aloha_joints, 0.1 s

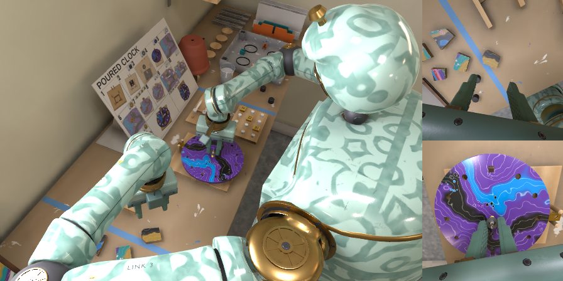R joints 69 38 -84 118 101 -110 2, 377 -134 72, 0 0 -100, 93 38 -1, 18. L joints 94 47 -97 129 113 -102 80, 364 172 157, 1 0 -100, -56 -83 -1, 50. Torso joints 336. Base. Camera 79 463 867, 31 -59 -75, -84 -54 9
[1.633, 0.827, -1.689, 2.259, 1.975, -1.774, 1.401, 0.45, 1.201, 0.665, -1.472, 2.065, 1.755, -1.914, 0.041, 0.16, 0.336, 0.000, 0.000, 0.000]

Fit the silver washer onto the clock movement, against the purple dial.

[1.633, 0.827, -1.689, 2.259, 1.974, -1.774, 1.401, 0.45, 1.187, 0.665, -1.473, 2.059, 1.736, -1.904, 0.032, 0.11, 0.336, 0.000, 0.000, 0.000]
